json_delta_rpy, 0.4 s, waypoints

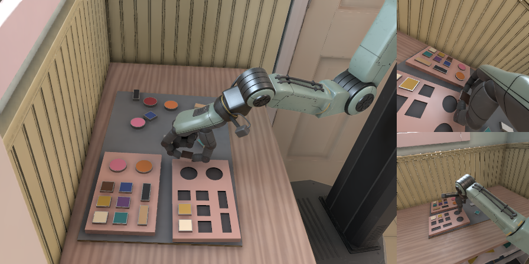R 624 88 54, 8 7 -99, 93 -37 5, 13, tips 23 33 128, 23 78 131, 8 53 79, -13 50 71. Camera 782 713 706, -21 -73 -65, -97 20 9

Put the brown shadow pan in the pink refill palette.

{"arm": {"position": {"x": 18.5, "y": 81.1, "z": 1.9}, "rotation": {"roll": 4.7, "pitch": -6.7, "yaw": 11.5}, "grip": 0.09, "thumb": {"thumb_x": 0.5, "thumb_y": 0.8, "thumb_z": -1.0}, "index": {"index_x": 0.5, "index_y": -3.4, "index_z": -1.6}, "middle": {"middle_x": 0.0, "middle_y": 0.4, "middle_z": -0.5}, "ring": {"ring_x": -0.5, "ring_y": 0.7, "ring_z": -1.7}}}
